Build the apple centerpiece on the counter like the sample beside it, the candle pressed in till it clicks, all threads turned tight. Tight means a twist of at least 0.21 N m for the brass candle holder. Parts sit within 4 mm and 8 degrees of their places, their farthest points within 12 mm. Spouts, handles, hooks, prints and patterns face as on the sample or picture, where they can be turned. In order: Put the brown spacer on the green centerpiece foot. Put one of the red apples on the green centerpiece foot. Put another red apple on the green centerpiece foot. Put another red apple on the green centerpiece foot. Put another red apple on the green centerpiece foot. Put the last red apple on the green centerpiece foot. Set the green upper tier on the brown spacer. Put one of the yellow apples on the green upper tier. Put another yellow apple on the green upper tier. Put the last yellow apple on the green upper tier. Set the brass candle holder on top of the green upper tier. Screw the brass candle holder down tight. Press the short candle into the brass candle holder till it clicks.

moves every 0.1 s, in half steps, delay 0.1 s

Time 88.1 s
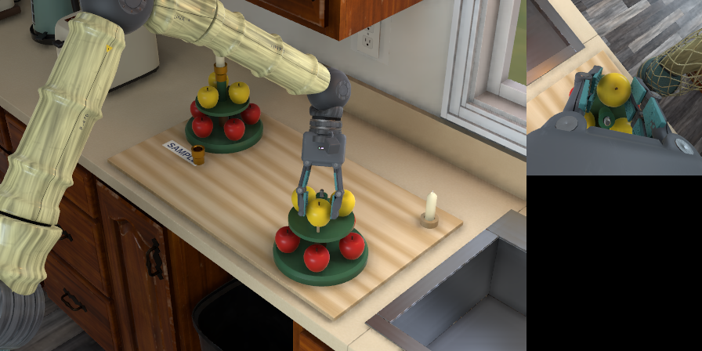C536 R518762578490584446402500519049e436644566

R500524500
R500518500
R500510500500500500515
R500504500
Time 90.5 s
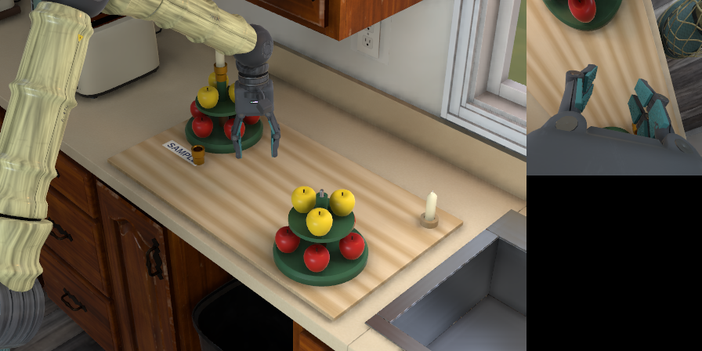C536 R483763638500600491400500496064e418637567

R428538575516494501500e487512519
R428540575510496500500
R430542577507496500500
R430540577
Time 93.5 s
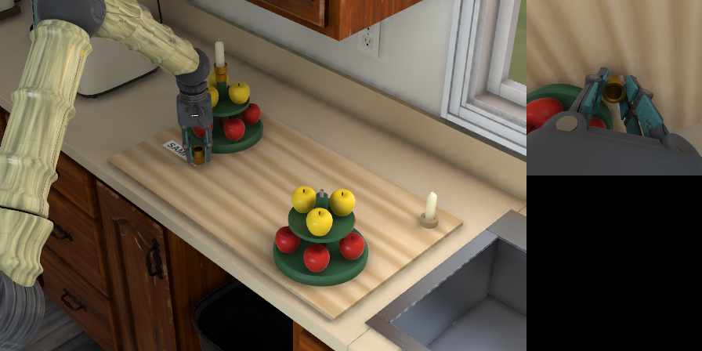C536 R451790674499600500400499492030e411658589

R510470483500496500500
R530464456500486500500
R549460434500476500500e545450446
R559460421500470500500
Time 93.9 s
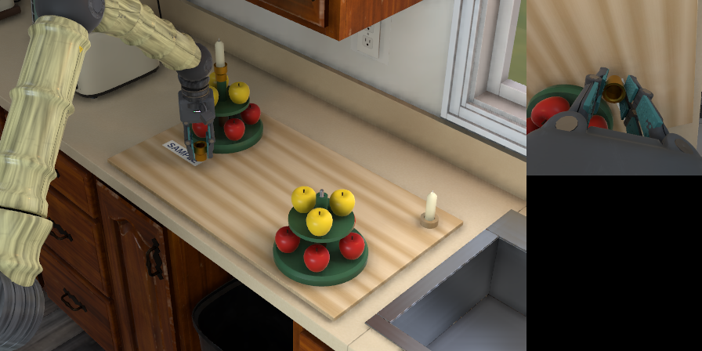C536 R455784668500600500401500485030e415650582

R560458418500466500500
R558456420498464501500
R558454422497466500500
R560454423497466500500e553462426
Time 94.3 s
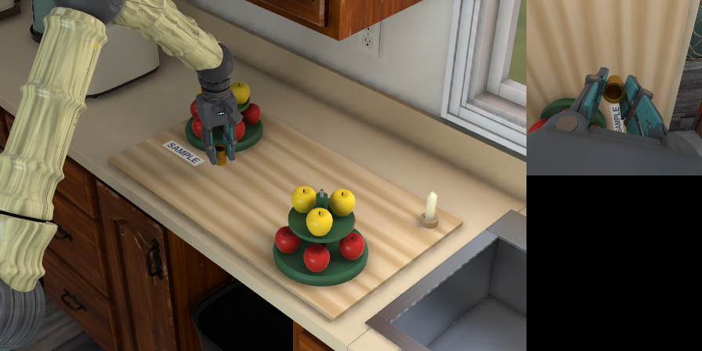C536 R469775650499600501408499460030e427639566

R560454423500464500500e557464418
R559454421500464500500e553466416
R559452421497466500500e549470416
R560452423497466500500
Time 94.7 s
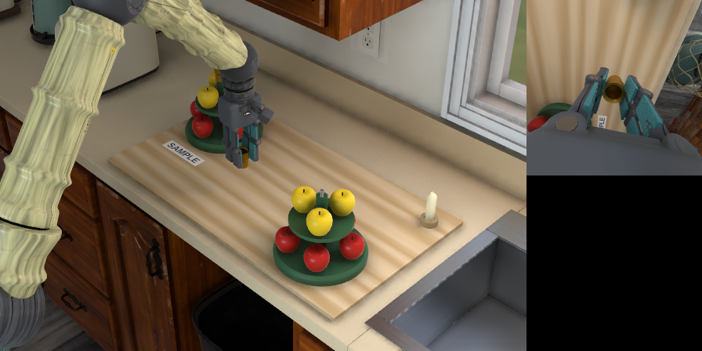C536 R482765633499600501422500437030e439632548

R562452424500466500500
R562454424500466500500
R563454423497466500500e544488413
R563456423497466500500e545492412
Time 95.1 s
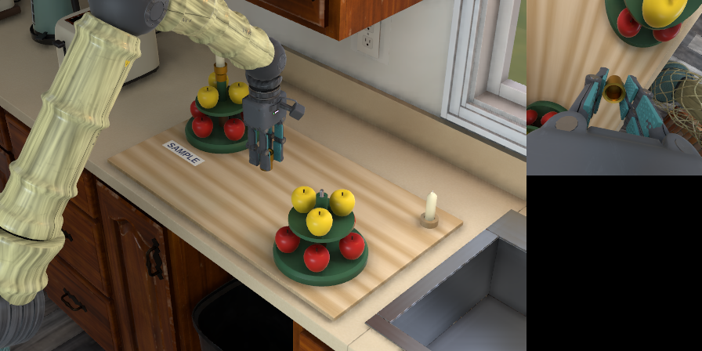C536 R496755617499600501441500419030e449628528

R563460423499464498500e542496411
R565464422500464500500e541500412
R563470423498468501500e541506417
R560480428497470500500e539510423
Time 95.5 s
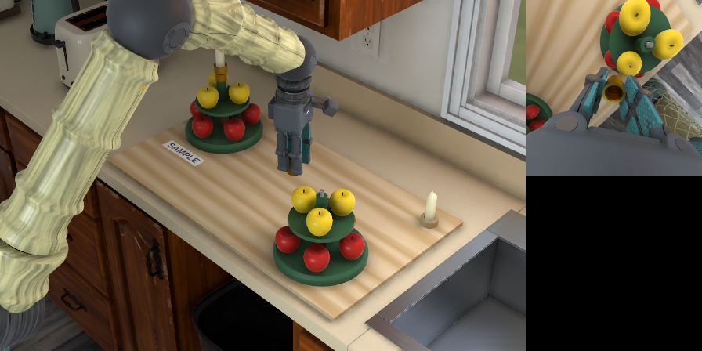C536 R511747600499600501465501406030e459628508

R547490442499474498500e529512440
R532496462500484500500
R516500481500492500500
R505500494
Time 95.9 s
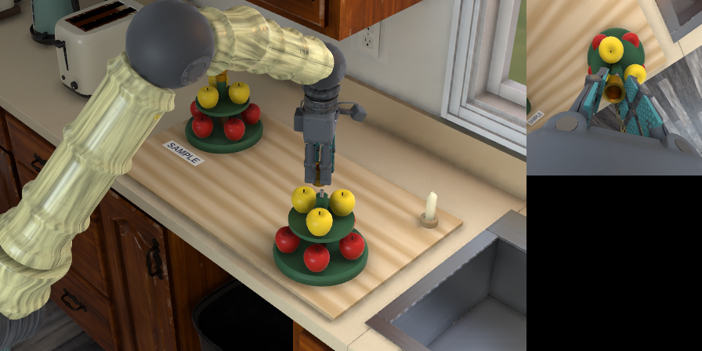C536 R520745588499600501481500402030e464630498

hold
hold
hold
R498498501
R497498502
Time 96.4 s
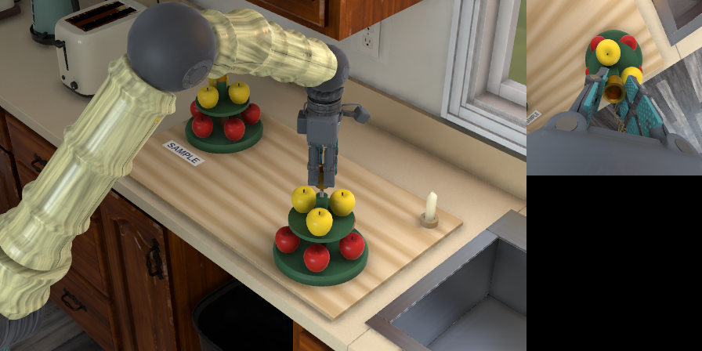C536 R520745588499600501481500402030e464630498

hold
hold
R498498501
hold
hold
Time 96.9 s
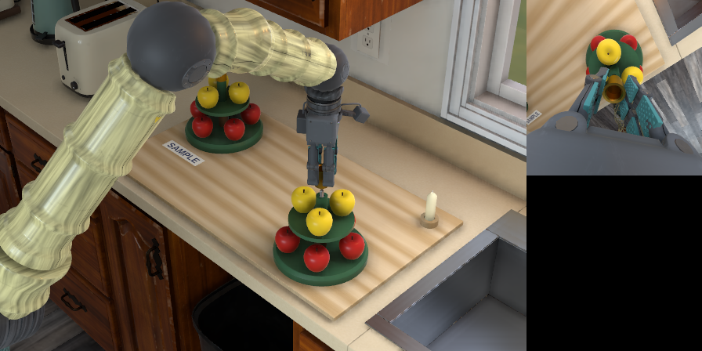C536 R520745588499600501481500402030e464630499

R500506500
R500516500
R498522501
R498522501
R498518501
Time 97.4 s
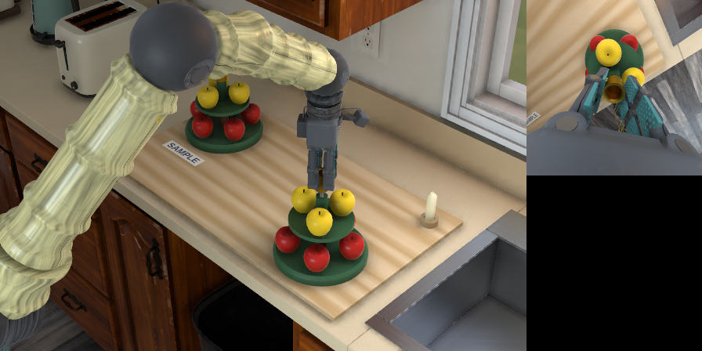C536 R520749588499600501481500402030e465631500

R498512501500506500500
R498504501500542500500e481490526
R498504501500582500500
R498504501499600498500e444474567
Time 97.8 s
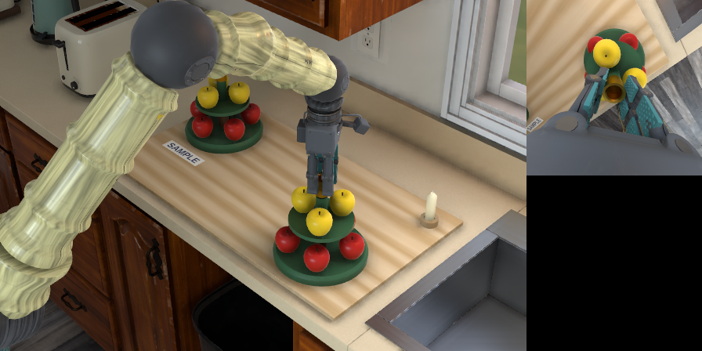C536 R520751588499600501461500408030e461629506

R498504501499604498500
R498504501500606500500
R498504501499604498500e440486577
R498504501497604500500
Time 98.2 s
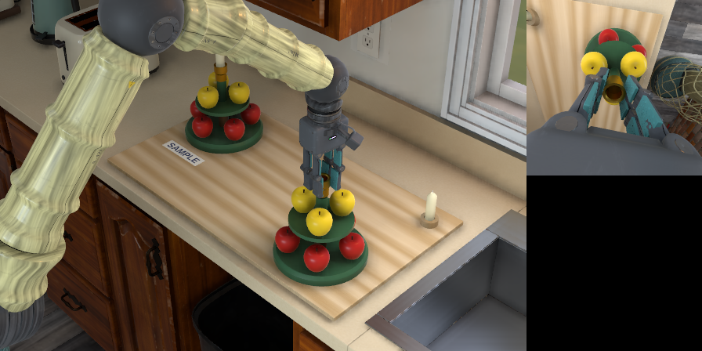C536 R520751588499600501407500462030e448625521

R498504501500604500500
R498504501499604498500e442502580
R498504501497606500500
R500504500497606500500
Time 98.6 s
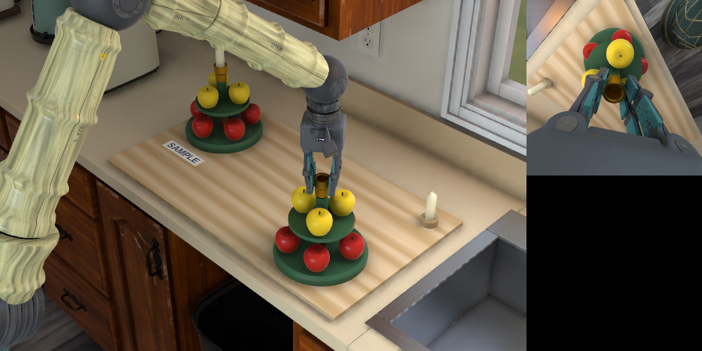C536 R520751589499600501408499538030e436625537

R498504501499598498500e450518575
R498502501499560498500
R500502500499522498500
hold
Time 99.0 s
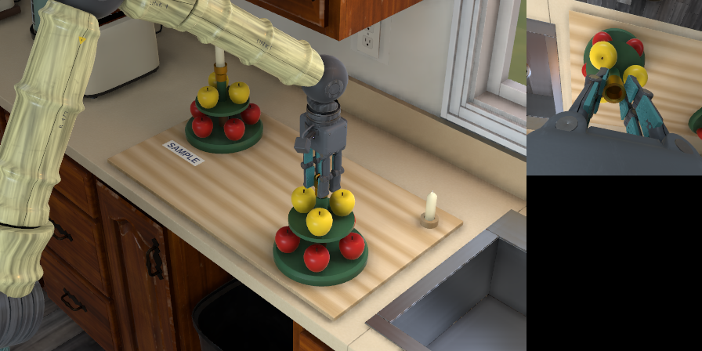C536 R520751589499600501442499582030e429627547

hold
R500502500500488500514e494504512
R500500500498472501500e492504513
R498498501497442500500
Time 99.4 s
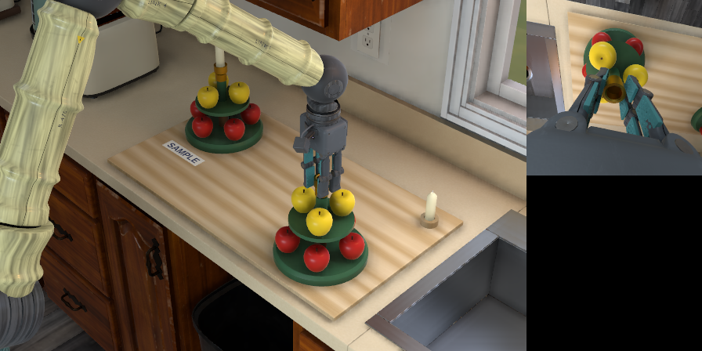C536 R520752589499600501438499578038e428627548

R498498501499414498500
R500498497500400500500
R500500497500398500500e557488421
R500500503500398500500
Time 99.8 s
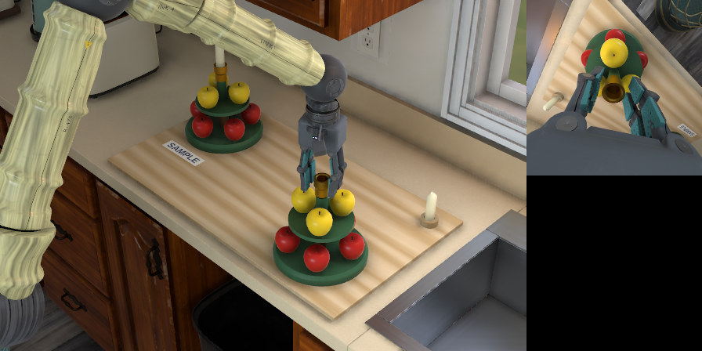C536 R520751588500600500403500525044e438624535

R498500501500398500500
R500498500501400502500e557504425
R500498500500400503500e562510424
R500500500500398500500
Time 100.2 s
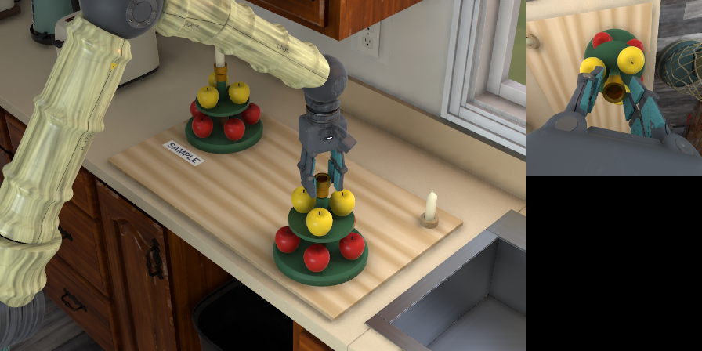C536 R520751589499600500414500449044e450625519

R498500501500398500500e560518428
R497500500500400500500
R500498500500398500500
R498500501500398500500e560534436
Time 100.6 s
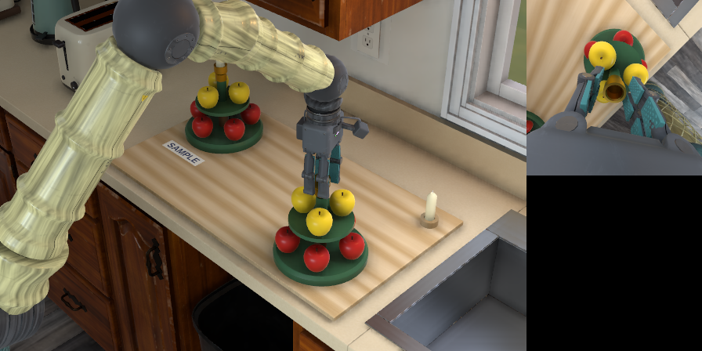C536 R520751588500600500474500403044e463630504

R498500501500398500500
R500500500500398500500
R498498501500398500500e553546447
R498500501500400500500
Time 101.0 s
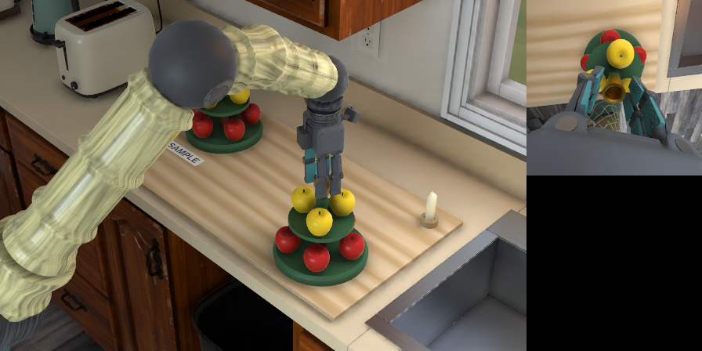C536 R521751588500600500550500413044e475638491

R498500501500400500500e551550454
R498500501498398501500
R498500501500398500500
R498500501500398500500e540550467
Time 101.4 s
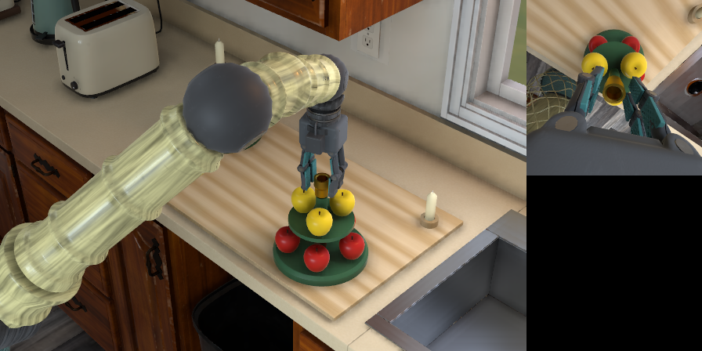C536 R521751588500600500596501473044e485649482

R498500501500398500500
R498500501500398500500
R498500501500398500500e533546477
R497500500500398500500
